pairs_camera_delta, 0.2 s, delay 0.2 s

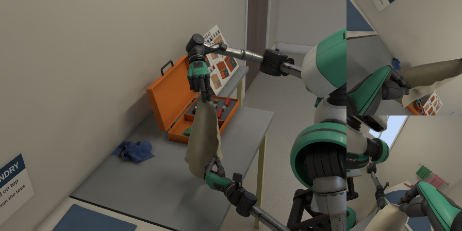R 117 -61 1381, 14 98 13, -5 14 -99, 0, tips 14 40 125, 24 48 125, 6 50 126, -10 43 56, -22 42 51. L 154 164 1430, 11 -62 78, 97 -9 -21, 0, tips 14 -41 126, 25 -48 125, 4 -49 126, -10 -42 56, -22 -42 51. Base. Camera 1838, -6 -86 -51

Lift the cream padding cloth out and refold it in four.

R: position x=+6 y=+0 z=+7 rotation rx=+2.4 ry=+14.3 rz=+3.9 thumb thumb_x=+3 thumb_y=+18 thumb_z=-7 index index_x=-2 index_y=-6 index_z=-2 middle middle_x=-1 middle_y=-9 middle_z=-5 ring ring_x=+0 ring_y=+0 ring_z=+0 little little_x=+1 little_y=-1 little_z=+1 | L: position x=-10 y=+3 z=-25 rotation rx=-5.6 ry=+1.9 rz=+4.5 thumb thumb_x=+3 thumb_y=-22 thumb_z=-8 index index_x=-4 index_y=+8 index_z=-4 middle middle_x=+1 middle_y=+10 middle_z=-5 ring ring_x=+0 ring_y=+0 ring_z=+0 little little_x=+0 little_y=+0 little_z=+0 | base forward=+0 left=+0 turn_left=+0.0
